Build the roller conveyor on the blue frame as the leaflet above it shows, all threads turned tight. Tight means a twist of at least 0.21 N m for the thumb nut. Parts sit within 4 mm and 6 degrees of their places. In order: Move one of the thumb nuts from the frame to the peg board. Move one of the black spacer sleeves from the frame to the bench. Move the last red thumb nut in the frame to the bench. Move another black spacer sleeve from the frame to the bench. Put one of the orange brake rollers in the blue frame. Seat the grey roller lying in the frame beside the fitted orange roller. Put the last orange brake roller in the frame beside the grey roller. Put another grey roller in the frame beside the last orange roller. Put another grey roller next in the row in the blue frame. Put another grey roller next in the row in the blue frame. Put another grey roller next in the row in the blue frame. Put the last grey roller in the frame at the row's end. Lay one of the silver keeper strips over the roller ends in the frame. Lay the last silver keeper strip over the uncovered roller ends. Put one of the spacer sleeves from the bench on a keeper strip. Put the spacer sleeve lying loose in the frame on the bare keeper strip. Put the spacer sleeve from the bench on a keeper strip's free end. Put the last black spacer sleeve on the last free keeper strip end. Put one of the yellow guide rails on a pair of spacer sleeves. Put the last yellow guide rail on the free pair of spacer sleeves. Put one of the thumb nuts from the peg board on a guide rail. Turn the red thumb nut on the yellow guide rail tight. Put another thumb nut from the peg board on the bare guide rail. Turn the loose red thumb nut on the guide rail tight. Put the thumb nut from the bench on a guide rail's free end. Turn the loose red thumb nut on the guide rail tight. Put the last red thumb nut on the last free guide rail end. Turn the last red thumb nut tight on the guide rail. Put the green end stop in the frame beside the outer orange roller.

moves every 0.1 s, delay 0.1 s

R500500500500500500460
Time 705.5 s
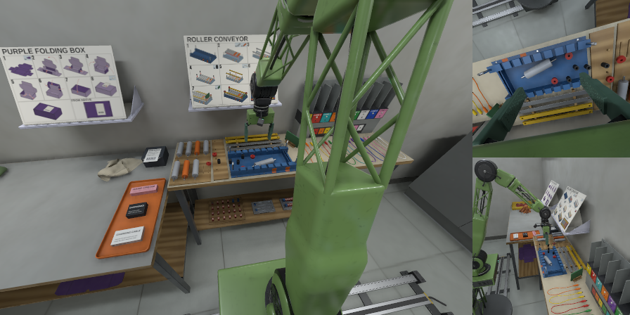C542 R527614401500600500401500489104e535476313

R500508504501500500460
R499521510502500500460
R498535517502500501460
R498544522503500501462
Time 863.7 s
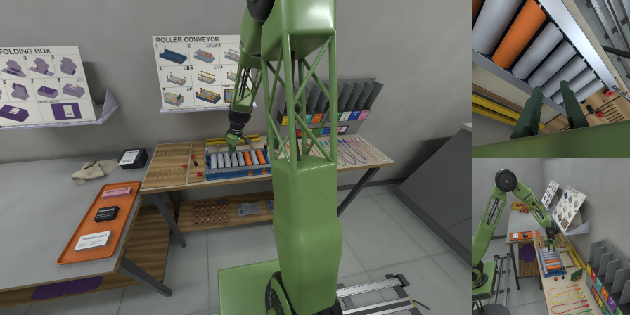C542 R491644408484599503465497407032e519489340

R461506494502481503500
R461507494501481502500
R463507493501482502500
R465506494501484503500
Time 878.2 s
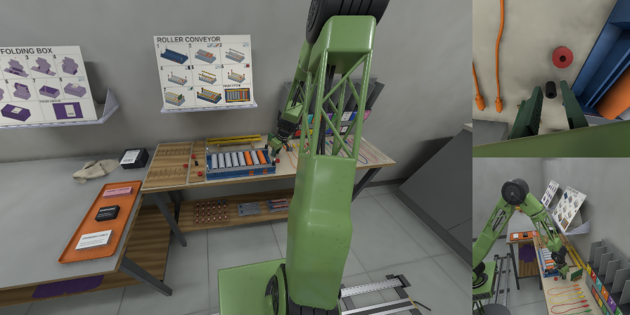C542 R560661425490598514419500441032e557499358

R500500500
hold
hold
hold
R500500500499500500477
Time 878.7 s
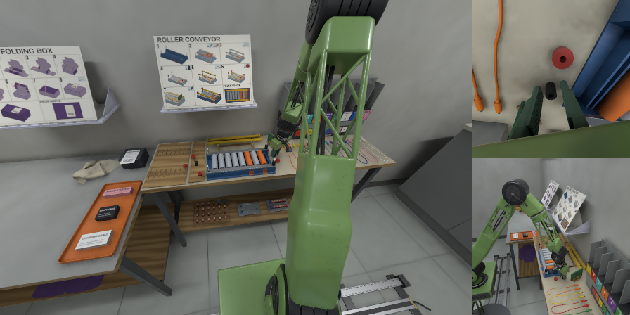C542 R560661425490598515419501441032e557499358

hold
hold
hold
hold
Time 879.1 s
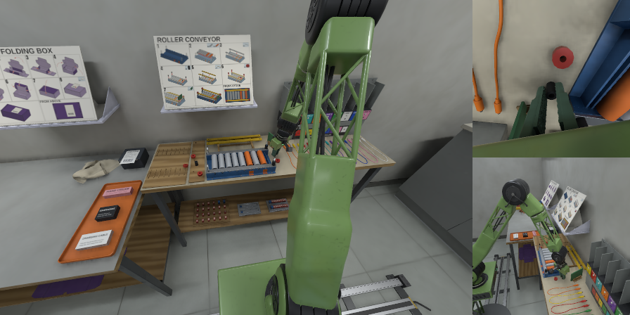C542 R560661425490599514419500441017e557499358

hold
R499494499
R498484496
R493475486
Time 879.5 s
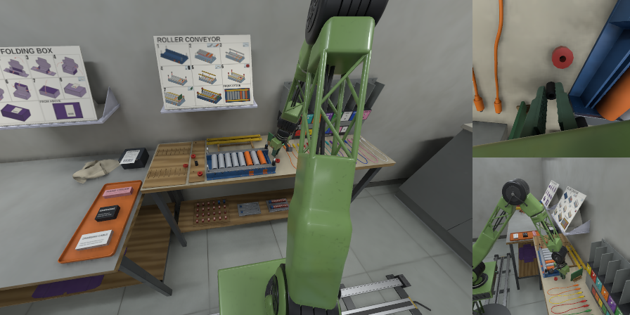C542 R560659424490599514419500441016e556497355

R486470475
R476470472
R465475478
R456483487500500501500
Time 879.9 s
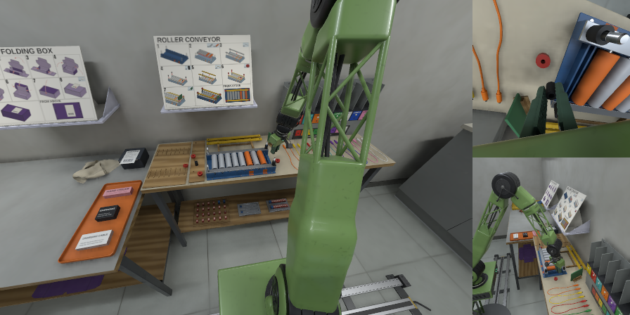C542 R551647415490598514419501441016e549488341

R451488495
R449492501
R448493503
R449493503500500500500
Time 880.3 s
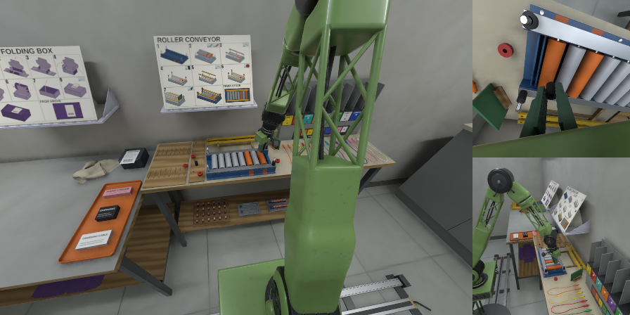C542 R530642414490598514419500441016e537486337

R449493502
R448494503
R448493503
R449493502
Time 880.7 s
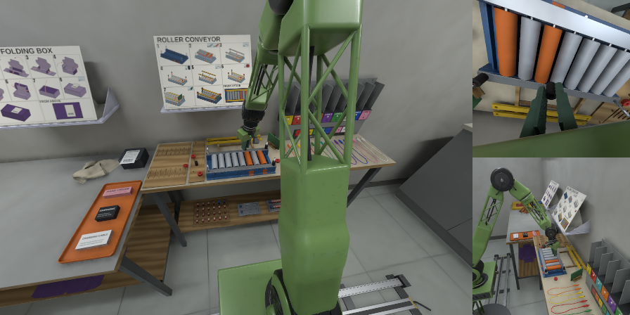C542 R508639416490599514419501441016e525486337

R449493502
R449493503
R449494503
R451494502
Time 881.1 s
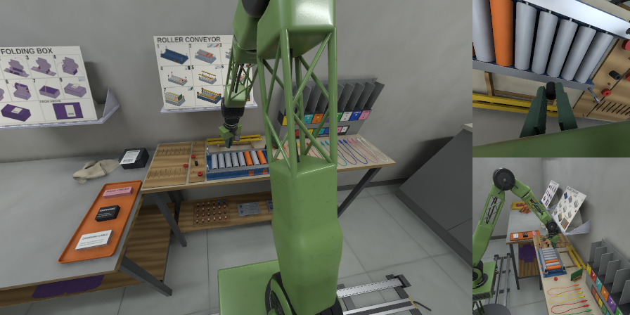C542 R486636418490599514419500441016e514487336

R454494502
R461495502
R469495502
R477496501
